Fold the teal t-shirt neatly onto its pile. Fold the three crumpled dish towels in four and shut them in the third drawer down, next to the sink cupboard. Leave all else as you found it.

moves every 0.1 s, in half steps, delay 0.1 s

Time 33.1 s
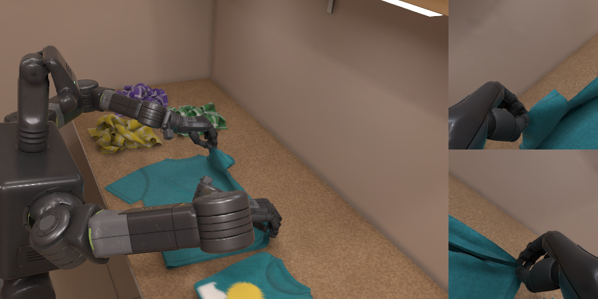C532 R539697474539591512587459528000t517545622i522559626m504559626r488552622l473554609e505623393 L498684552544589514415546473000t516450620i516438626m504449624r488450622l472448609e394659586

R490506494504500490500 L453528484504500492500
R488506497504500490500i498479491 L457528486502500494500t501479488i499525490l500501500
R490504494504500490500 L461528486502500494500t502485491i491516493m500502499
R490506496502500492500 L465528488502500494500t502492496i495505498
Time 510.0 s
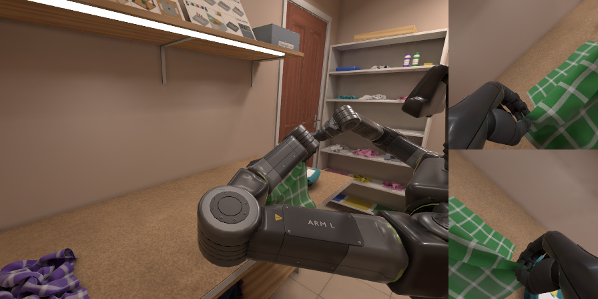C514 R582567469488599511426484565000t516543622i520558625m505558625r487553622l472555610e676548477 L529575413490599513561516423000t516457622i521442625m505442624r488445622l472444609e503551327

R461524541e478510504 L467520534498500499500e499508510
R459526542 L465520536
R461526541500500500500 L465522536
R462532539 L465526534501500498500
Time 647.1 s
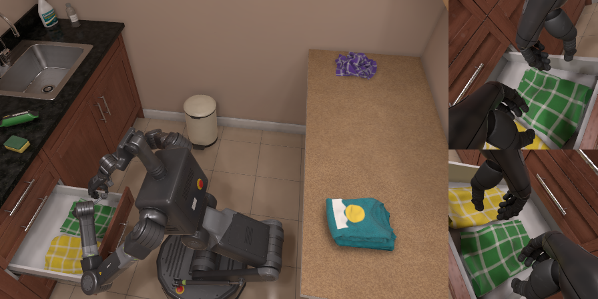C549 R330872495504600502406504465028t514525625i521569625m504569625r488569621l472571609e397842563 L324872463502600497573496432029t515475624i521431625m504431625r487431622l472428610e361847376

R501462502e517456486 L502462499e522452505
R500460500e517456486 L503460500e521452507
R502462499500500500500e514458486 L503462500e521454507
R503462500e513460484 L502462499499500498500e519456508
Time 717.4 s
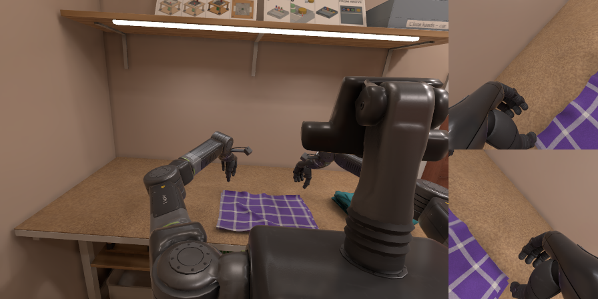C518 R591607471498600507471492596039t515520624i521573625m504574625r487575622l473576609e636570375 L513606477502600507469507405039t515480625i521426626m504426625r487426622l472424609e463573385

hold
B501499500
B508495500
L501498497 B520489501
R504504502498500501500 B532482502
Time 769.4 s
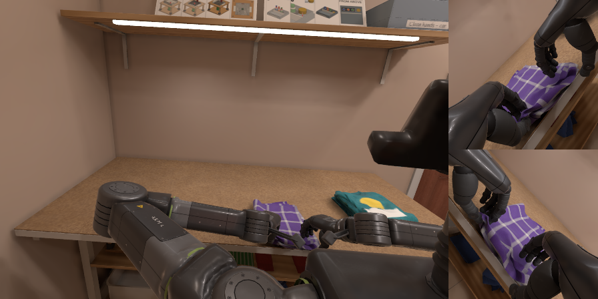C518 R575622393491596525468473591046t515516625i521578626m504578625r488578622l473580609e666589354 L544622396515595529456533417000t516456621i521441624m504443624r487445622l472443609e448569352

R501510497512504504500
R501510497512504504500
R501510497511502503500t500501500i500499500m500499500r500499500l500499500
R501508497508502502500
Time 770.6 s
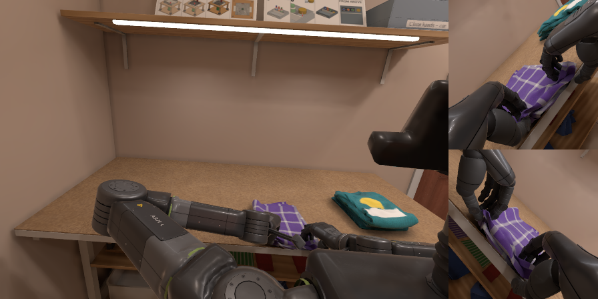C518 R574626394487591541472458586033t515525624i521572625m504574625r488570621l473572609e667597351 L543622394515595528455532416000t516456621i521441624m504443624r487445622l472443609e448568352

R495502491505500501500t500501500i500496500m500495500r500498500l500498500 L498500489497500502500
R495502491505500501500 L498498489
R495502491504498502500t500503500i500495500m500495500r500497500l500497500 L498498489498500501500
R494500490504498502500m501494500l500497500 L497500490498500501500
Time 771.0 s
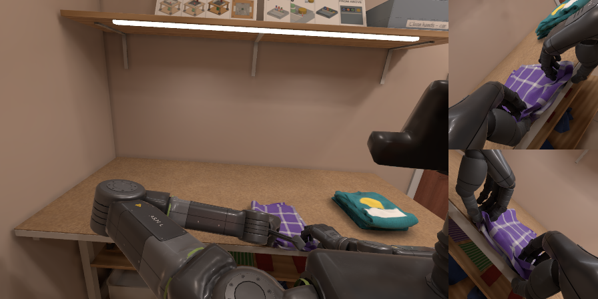C518 R573626393486588545473453584029t515526624i521569626m503572626r488568621l473570609e666599350 L543622392514596526455530416000t516456621i521441624m504443624r487445622l472443609e447567351

R494500490504500502500m501494500 L497500490497500502500
R496502493503500501500m500498499r500497500l500497500 L498498492
R500502496t500508498i500494498m500497498r500496500l500496500
Rt501515496i500491498m500495498r500496500
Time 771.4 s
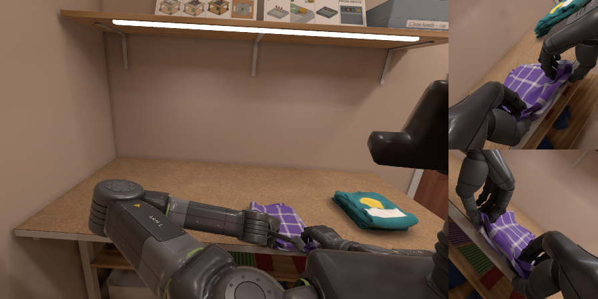C518 R572626392485587547473450583024t515528624i521566626m504570626r488564622l473566609e666600350 L542622391513596524454528415000t516456621i521441624m504443624r487445622l472443609e447567350

Rt501515496i500490498l500498500
Rt501509497m500496499l500499500
Rt500503499r500498500l500498500
Rt500499501i500495499m500498500l500498500
Rt500497501i500496499r500498500l500498500
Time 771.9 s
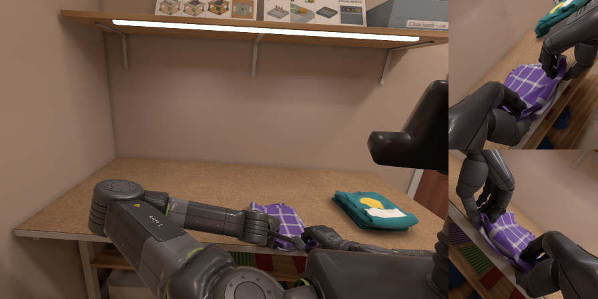C518 R572626392485587547473450583009t516540621i521562625m504565624r488561622l473563609e666600350 L542622391513596524454528416000t516456621i521441624m504443624r487445622l472443609e447567350

Rt500496501i500497499r500498500l500498500
hold
Rt499497501m500499500
Rt499497501i500498500
Ri500499500
Rt500498501
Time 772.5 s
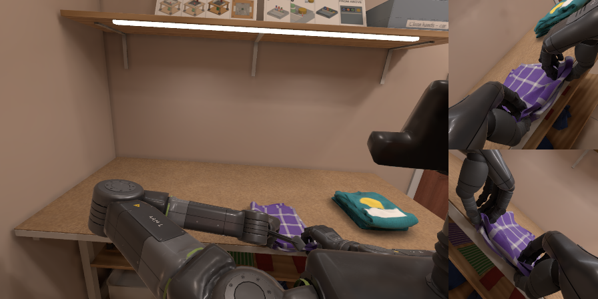C518 R572626392485587547473450583015t515534623i521562625m504565625r488559622l473560609e666600350 L542622391513596524454528416000t516456621i521441624m504443624r487445622l472443609e447567350

Rt500498501m500500501r500499500
R502504499497500499500t500498501i500499500r500501500l500501500
R502504503493500497500t500498500i500501500m500499500r500503500l500504500
R503504505491500496500t500493500i500507500m500504500r500509500l500511500
R504504507492500498500t500498500i500502500m500499500r500505500l500505500
R504506507492500498500t500494500i500507500m500505501r500507500l500507500
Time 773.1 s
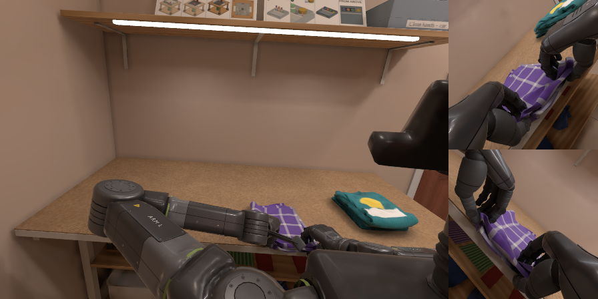C518 R572626392486588545472453584020t515529624i521564625m504566624r488563622l473566609e666599351 L542622391513596524454528416000t516456621i521441624m504443624r487445622l472443609e447567350

R504506507491502496500t500499500i500503500m500503501r500502500l500501500
R507506508491502496500t500493500i500509500m500510502r500507500l500507500
R505506509492500498500t500498500i500501500m500507502r500502500l500502500
R503504505497500499500t500494500i500504500m500513502r500506500l500506500
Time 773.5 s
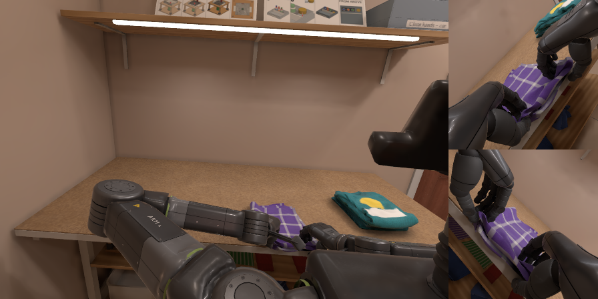C518 R573626393488591540472458586029t515525624i521571625m504568624r487570622l473572609e665597351 L542622391513596524454528416000t516456621i521441624m504443624r487445622l472443609e447567350

R498502501505500501500t500498500i500499500m499509502r500501500l500501500
R495502496512500504500t500495500i500504500m499511501r500505500l500505500e498508497
R494498494513500506500t500498500i500502500m499505501r500502500l500502500 Lm500503499
R494494494515500505500t500497500i500505500m500501500r500503500l500503500
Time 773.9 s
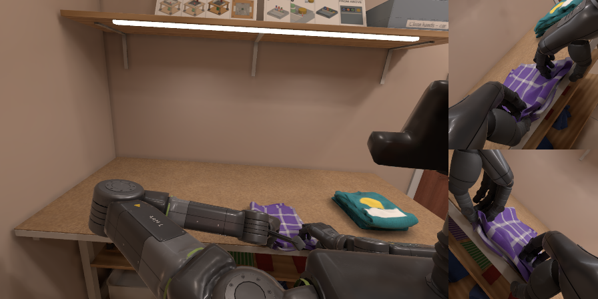C518 R573627394487589543472455585042t515520624i521574625m504580626r487574622l473576609e666598351 L542622391513596524454528415000t516456621i521441624m504443624r487445622l472443609e447567350

R494494494515500505500t500498500i500503500m500496500r500502500l500502500 Li500510497
R494496494515500505500i500501500m501495499 Lt501488496
R494496494514500503500 Lr500501500
R495496496509500504500 Lm500504499
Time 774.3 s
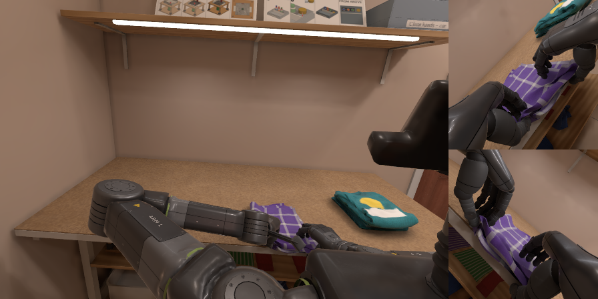C518 R571626393483583553474445579046t515517624i521578625m504579626r487577622l473580610e665601350 L542622391513596524454528416000t517456621i521441625m504443624r487445622l472443609e447567350

Lt501487495i499511497r500501500l500501500
Lr500501500
Li499512496m500505498r500502500l500502500
Lt501486494
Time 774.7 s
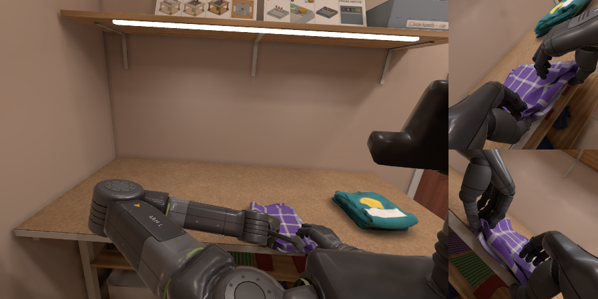C518 R570625393482581556475441577045t515517624i521577625m504577625r487578622l473580610e665603349 L542622391513596524454528416000t517456622i521441626m504444625r487447622l472445609e447567350

R503498501 B499501500
R505498504 Li499512496 B497502500
R508498509 B494503500
R513498513 B492505500
R514496515 B490506501
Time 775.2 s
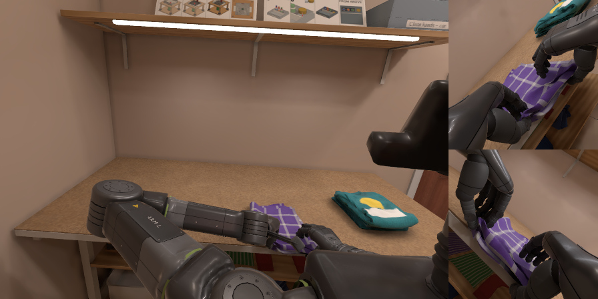C518 R570625393482581556475441577045t515517624i521577625m504577625r487578622l473580610e665603347 L541622390513596524454528415000t517456622i521441626m503444624r487448622l472446609e446567349

R514498520 Lm501505498 B489507501
R515498521 B488507501
R518498522e514484496 B488507500
R518498522 Ll500501500 B489507500
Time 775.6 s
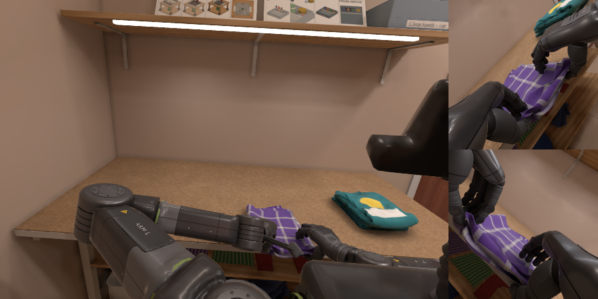C518 R570625393482581556475441577045t515517624i521577625m504577625r487578622l473580610e665601342 L538622385513596524454528415000t517456622i521441626m504445624r487448622l472446609e442567344

R515498517 B490506500
R513498513 B491505501
R511498510 B494504501
R506498506 B496503500
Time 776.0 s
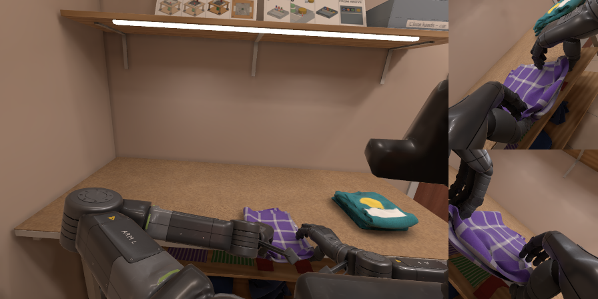C518 R570625393482581556475441577045t515517624i521577625m504577625r487578622l473580610e664598336 L535622381513596524455528415000t517456622i521441626m504445624r488448622l472446609e439567340

hold
hold
hold
hold
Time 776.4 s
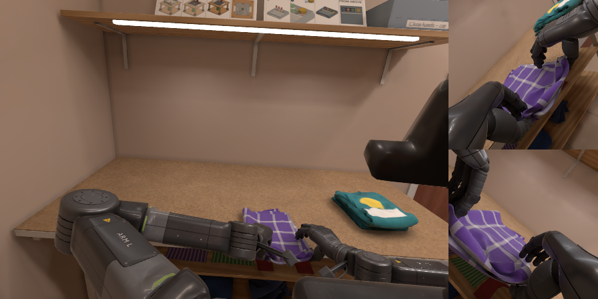C518 R570625393482581556475441577045t515517624i521577625m504577625r487578622l473580610e664598335 L534622380513596524455528415000t517456622i521441626m504445624r488448622l472447609e439567339

hold
R493498497
R488498496l500499500
R485498495
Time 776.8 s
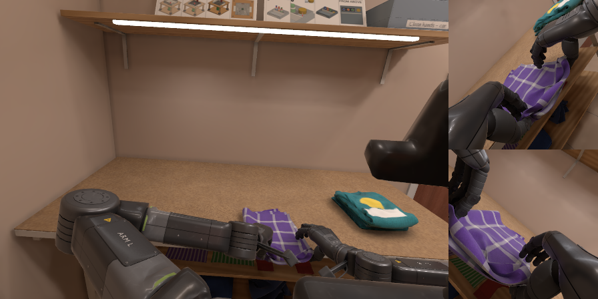C518 R570625393482581556475441577045t515517624i521577625m504577625r487578622l473580610e663598335 L534622380513596524455528415000t517456622i521441626m504445624r488448622l472447609e439567339

R485498495503498501500r500499500
R484498496i500499500m500499500
R484498496i499500500m499500500l500499500
R486498497t500501500i500499500m500499500
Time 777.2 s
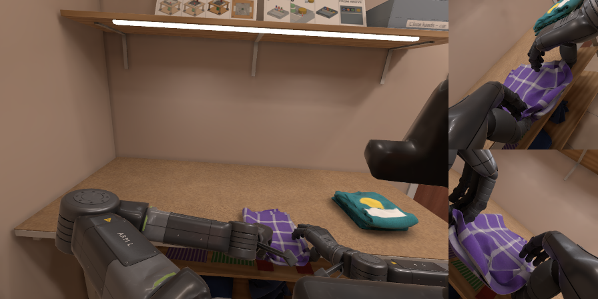C518 R567625393481580556475440576045t515517624i521577625m504577625r487577622l473579609e661600337 L534622380513596524455528415000t517456622i521441626m504445624r488448622l472447609e439567339

R488498496503500501500t500503500i500497500m500498500r500498500
R491498493t501504500i500498500m500499500r500495500l500495500
R497498495500500500500t501509499i500496500m500498500r500495500
R500498496t500502500m500496500r500498500l500498500
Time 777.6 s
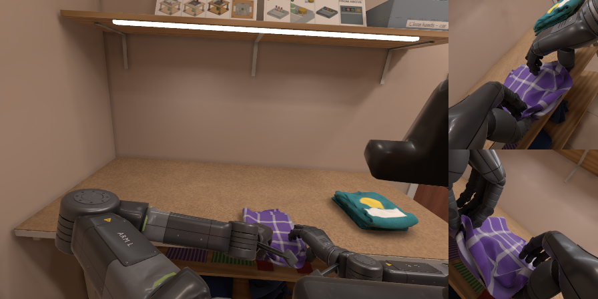C518 R563625392481580557475440575041t515519624i521575625m504576625r487575622l473577610e658601338 L534622380513596524455528415000t517456622i521441626m504445624r488448622l472447609e439567339

R501498495t500504500i500497500m500498500r500497500l500497500
R500498493t500499500m500499500r500499500l500499500
R500498493497500499500t500503500i500496500m500495500r500497500l500497500
R500498493
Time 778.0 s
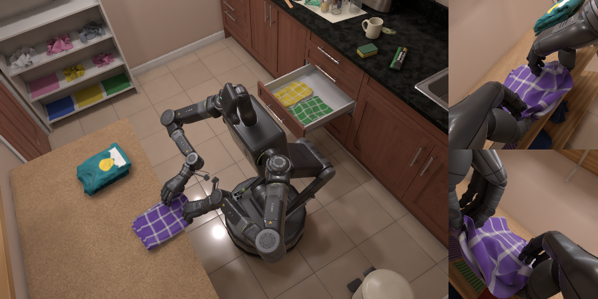C553 R396852437461580454449440439033t515524624i521571625m504573625r487571622l473573610e392828546 L421848418472596499596528505000t517456622i521441626m504445624r488448622l472447609e506793358

R506498504t500503500i500495500m500495500r500496500l500496500
Rt500503500i500498500m500499500r500495500l500495500
R504498504t501511498i500494499m500498500r500495500l500495500
R506498504t502519495i500491498m500495499r500496500l500496500
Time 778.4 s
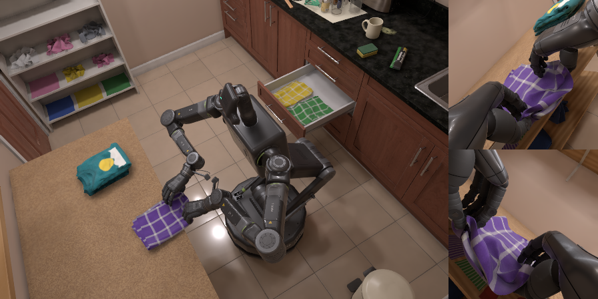C553 R397852438462581455448441438025t515527624i521566625m504567625r487566622l473568610e392828546 L421848418472596499596528505000t517456622i521441626m504445624r488448622l472447609e506793358

R506498504t502519494i500490497m500494498r500497500l500497500
R506498504502500498500i500492497m500494498r500496500l500496500
R506498504t500508497i500493498l500496500e496492498
R506498504m500496499
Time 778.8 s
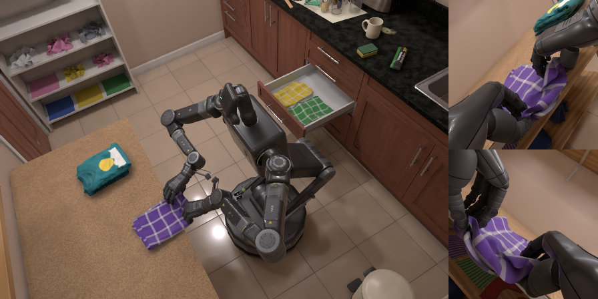C553 R398852438462581455448441438004t517542620i521560624m504563624r487562622l473564610e392828546 L421848418472596499596528505000t517456622i521441626m504445624r488448622l472447609e506793358

R506498504i499493498r500498500
R508498504t500508497i499492498m500496499l500499500
Rr500498499l500499500
R504498502t500509497i500491498m500496499l500499500
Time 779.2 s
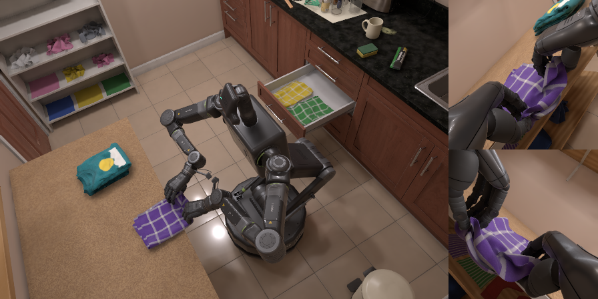C553 R399851439463581455447442438003t517543620i520559624m504562624r487559622l473561610e392827546 L421848418472596499596528505000t517456622i521441626m504445624r488448622l472447609e506793358

Ri500491497m500495499r500498500l500498500
Rt500510496r500498500
Rt500511496i500490497m501495499r500497500l500498500
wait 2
Rt500512495i499489496m500494498l500499500
Rr500498500
R500496502502500498500l500499500 L500496500
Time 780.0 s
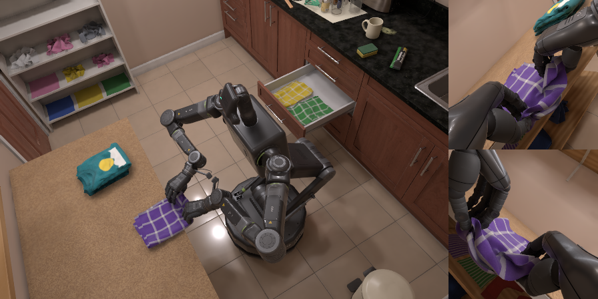C553 R400851439463581455448442438002t517542621i521559625m504560625r487556622l473557610e392827545 L421848418472596499596528505000t517456622i521441626m504445624r488448622l472447609e506793358

R498486502504500496500 L494486496500500502500
R494474500506500496500 L488476492500498504500
R492466498506500496500 L484472490500498506500
R490462498506500494500 L482470490498498506500
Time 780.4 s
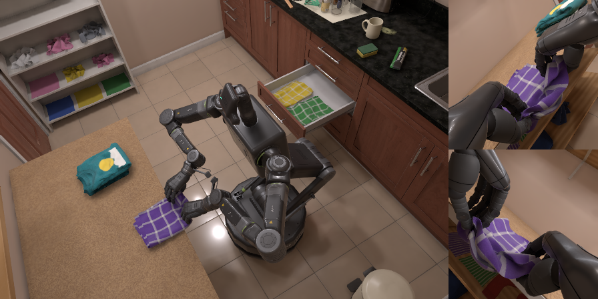C553 R399849439465583458446445436001t517542621i521559625m504559625r487554622l473556610e391825545 L420846417471596499596529506000t517456622i521441626m504445624r488448622l472447609e506793358

R488460498508500494500l500499500e486460492 L482468488498498506500
R488462496508500494500e486458492 L482466490500500506500
R486460494506498494500t500513495 L478464488500500504500
R484460494504498496500 L476462486
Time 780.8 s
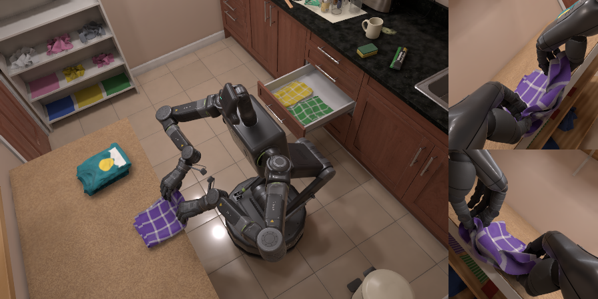C553 R396841438469587463444451433001t517542621i521559625m504558625r487554622l473556610e388817543 L415840414467594498594533506000t517456622i521441626m504445624r488448622l472447609e507790358

R478458492504500496500 L474460486
R474456490506500496500i499488496m500495498 L472458486
R472454488506498496500 L470458484e488472508
R472454488506498496500r500499500 L468456484
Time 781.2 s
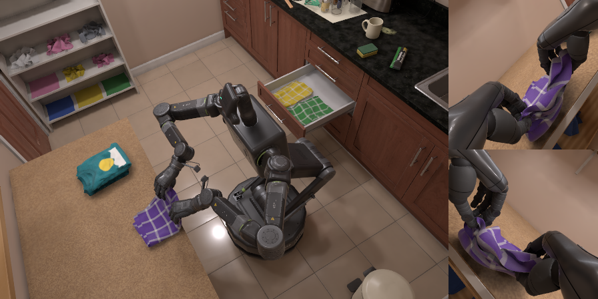C553 R392833436472590466443456431001t517543622i521559625m504558625r487554622l473555610e386810542 L409832411467594498594533507000t517456622i521441626m504445624r488448622l472447609e506786359

R470454488506498494500e494460492 L468454484
R468452486506498494500l500499500e496458490 L468450484500500500500
R470448486506498496500e498462488 L468450484
R472448486506498496500e498464486 L468448484
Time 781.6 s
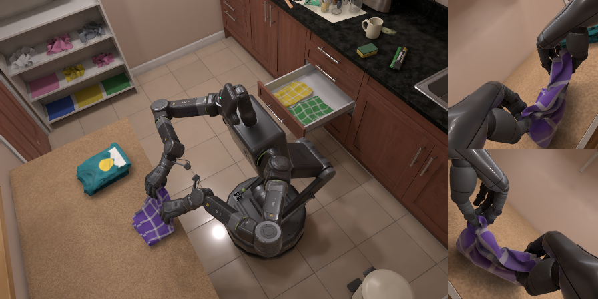C553 R385823433476592470443462428001t517542622i520559625m504558625r487554622l473555610e385802539 L402822407467594498594533507000t517456622i521441626m504445624r488448622l472447609e503780360

R474448488506498494500 L472448486500500498500
R476448490506498494500 L474448486500500496500
R480448490506498496500 L476446488498502494500
R482448490506498496500i500488496 L478448490498502492500
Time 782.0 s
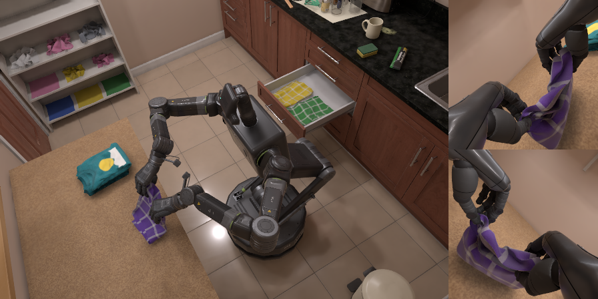C553 R380814430480594474442467425001t517542622i520559625m504558625r487554622l473554610e385794536 L396813403468595498595532507000t517456622i521441626m504445624r488448622l472447609e500774362

R482448492506498496500 L480450490500502492500
R484450494506498496500 L480450492500502494500e482472516
R486452494504498496500t500514494m501495498r500499500 L482450492500502494500
R488458494504498496500e506470482 L484454494500502494500
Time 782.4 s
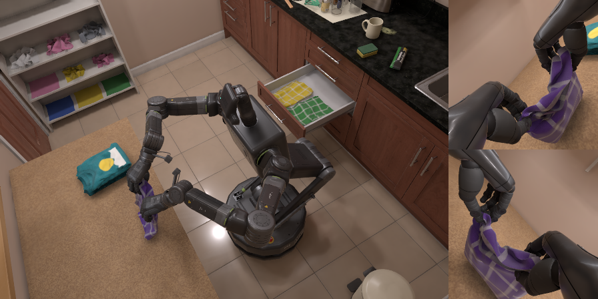C553 R375802428484596479443474422001t517542622i521558626m504558625r487554622l473554610e386787531 L391801400474597498596526505000t517456622i521441626m504445624r488448622l472447609e496769365

R488458496504498498500 L486456494500502494500
R490458496504498498500 L488458496500502496500
R490464496504498496500 L488462496500502496500
R490464496504498498500 L490462496500502496500
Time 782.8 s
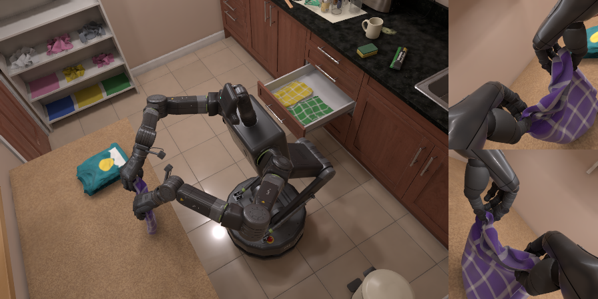C553 R373794426487598482443478421001t517542622i521558626m505557625r487553622l473554610e387781528 L387792399479598499598521503000t517456622i521441626m504445624r488448622l472447609e493765368

R492466496504498498500 L490464496500502494500
R494466498504500498500 L492466498
R498480500 L496478500
R502492502500500500500 Lr500501500
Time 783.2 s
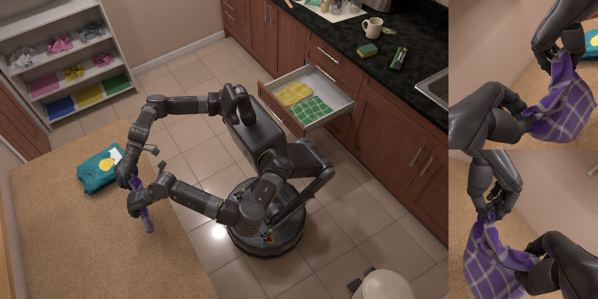C553 R370787425490598485444482419001t517542622i521558626m505557625r487553622l473554610e389777524 L385784398482598500598518502000t517456622i521441626m504445624r488448622l472447609e489762371

R502498502
hold
hold
L502498502500500498500
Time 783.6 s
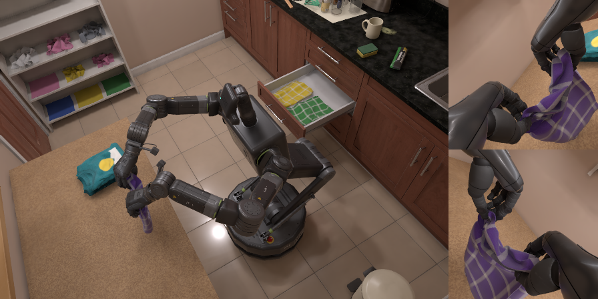C553 R370786425490598485444482419001t517542622i521558626m505557625r487553622l473554610e389777523 L385783397482598500598518502000t517456622i521441626m504445624r488449622l472447609e489762371

hold
hold
hold
hold
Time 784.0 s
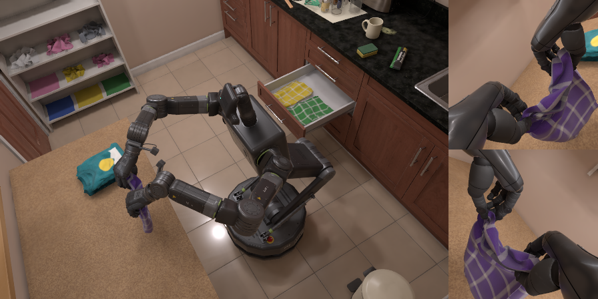C553 R370786425490598485444482419001t517542622i521558626m505557625r487553622l473554610e389777523 L385783397483599500599517502000t517456622i521441626m504445624r488449622l472447609e488762371

hold
hold
hold
hold
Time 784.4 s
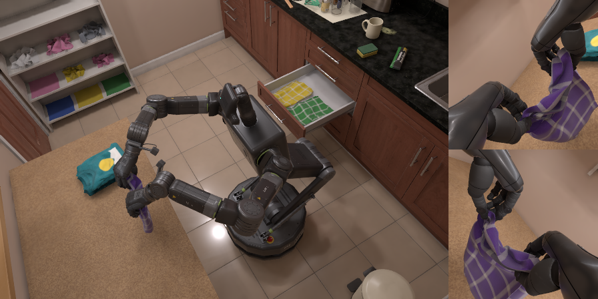C553 R370786425490598485444482419001t517542622i521558626m505557625r487553622l473554610e389777523 L385784397483599500599517502000t517456622i521441626m504445624r488449622l472447609e488762371

hold
hold
hold
hold
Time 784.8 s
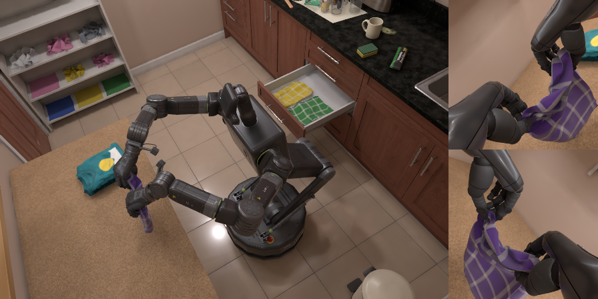C553 R370786425490598485444482419001t517542622i521558626m505557625r487553622l473554610e389777523 L385784397483599500599517502000t517456622i521441626m504445624r488449622l472447609e488762371

hold
hold
hold
hold
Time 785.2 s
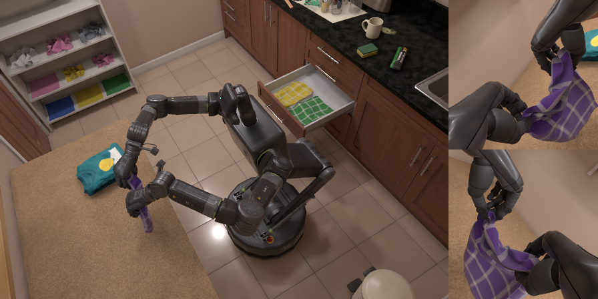C553 R370786425490598485444482419001t517542622i521558626m505557625r487553622l473554610e389777523 L385784397483599500599517502000t517456622i521441626m504445624r488449622l472447609e488762371

hold
hold
R490492496498500502500 L490492496500500504500
R478490490496500504500 L478486490500498508500
R472490488494500504500 L472486488498498508500
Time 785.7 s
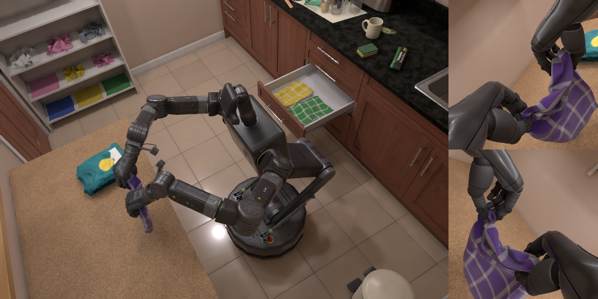C553 R369786424489598485444481419001t517542622i521558626m505557625r487553622l473554610e389777523 L384783397482598500598518502000t517456622i521441626m504445624r488449622l472447609e488762371

R472492488494502504500 L472488490498500508500
R474494488494502504500 L472492488500500508500e486498508
R474494488492500506500 L472492486500498508500e486500508
R472496488492500506500 L472492486500498510500
